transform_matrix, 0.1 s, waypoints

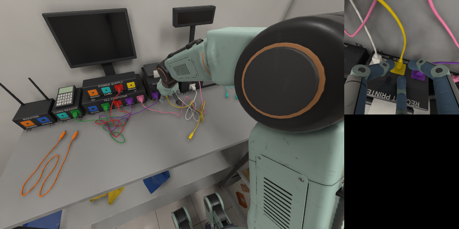R 609 18 62, 54 -9 -84, 27 96 7, 29, tips 0 -23 147, 19 11 147, -19 11 146. Base. Head -21 47. Camera 90 182 490, 64 -24 -73, -35 -94 0
matrix: -0.796 0.274 0.539 0.609 0.270 0.959 -0.089 0.018 -0.541 0.075 -0.838 0.062; gripper: 0.029; thumb: 0.000 -0.023 0.147; index: 0.019 0.011 0.147; middle: -0.019 0.011 0.146
base: 0.000 0.000 0.000
head: -0.360 0.820

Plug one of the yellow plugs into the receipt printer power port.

matrix: -0.775 0.046 0.630 0.613 0.046 0.999 -0.017 0.018 -0.630 0.016 -0.777 0.056; thumb: 0.000 -0.024 0.147
base: 0.000 -0.001 0.001
head: -0.349 0.820
